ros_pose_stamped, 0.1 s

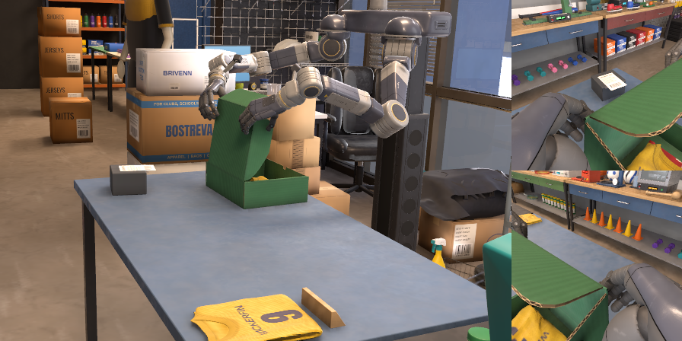R 607 -36 1051, -17 56 -81, 91 41 10, 51, tips 16 14 124, 21 80 125, 4 80 125, -13 81 122, -28 82 109. L 597 224 1052, -13 -57 -81, -93 35 -10, 51, tips 15 -14 124, 21 -81 125, 4 -80 125, -13 -81 122, -28 -83 109. Base. Camera 1442 1994 1385, -42 -88 -23, -91 42 3
right_pose: {position: {x: 0.6071, y: -0.0358, z: 1.0511}, orientation: {x: -0.503, y: -0.807, z: -0.206, w: 0.231}}
right_gripper: {position: 0.0511}
right_thumb: {thumb_x: 0.0159, thumb_y: 0.0137, thumb_z: 0.1243}
right_index: {index_x: 0.0214, index_y: 0.0796, index_z: 0.1253}
right_middle: {middle_x: 0.0040, middle_y: 0.0801, middle_z: 0.1255}
right_ring: {ring_x: -0.0128, ring_y: 0.0807, ring_z: 0.1219}
right_little: {little_x: -0.0279, little_y: 0.0822, little_z: 0.1088}
left_pose: {position: {x: 0.5966, y: 0.2240, z: 1.0517}, orientation: {x: 0.531, y: -0.789, z: 0.212, w: 0.224}}
left_gripper: {position: 0.0514}
left_thumb: {thumb_x: 0.0150, thumb_y: -0.0142, thumb_z: 0.1240}
left_index: {index_x: 0.0211, index_y: -0.0807, index_z: 0.1254}
left_middle: {middle_x: 0.0041, middle_y: -0.0805, middle_z: 0.1253}
left_ring: {ring_x: -0.0127, ring_y: -0.0808, ring_z: 0.1220}
left_little: {little_x: -0.0276, little_y: -0.0831, little_z: 0.1089}
base: {forward: 0.0000, left: 0.0000, turn_left: 0.000}

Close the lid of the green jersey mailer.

right_pose: {position: {x: 0.5960, y: -0.0357, z: 1.0452}, orientation: {x: -0.497, y: -0.811, z: -0.219, w: 0.215}}
right_gripper: {position: 0.0506}
right_thumb: {thumb_x: 0.0168, thumb_y: 0.0139, thumb_z: 0.1244}
right_index: {index_x: 0.0214, index_y: 0.0798, index_z: 0.1253}
right_middle: {middle_x: 0.0040, middle_y: 0.0802, middle_z: 0.1255}
right_ring: {ring_x: -0.0127, ring_y: 0.0800, ring_z: 0.1219}
right_little: {little_x: -0.0279, little_y: 0.0824, little_z: 0.1087}
left_pose: {position: {x: 0.5861, y: 0.2234, z: 1.0458}, orientation: {x: 0.527, y: -0.793, z: 0.223, w: 0.209}}
left_gripper: {position: 0.0511}
left_thumb: {thumb_x: 0.0159, thumb_y: -0.0144, thumb_z: 0.1241}
left_index: {index_x: 0.0210, index_y: -0.0808, index_z: 0.1252}
left_middle: {middle_x: 0.0041, middle_y: -0.0808, middle_z: 0.1251}
left_ring: {ring_x: -0.0127, ring_y: -0.0806, ring_z: 0.1220}
left_little: {little_x: -0.0277, little_y: -0.0832, little_z: 0.1089}
base: {forward: 0.0001, left: 0.0001, turn_left: 0.000}
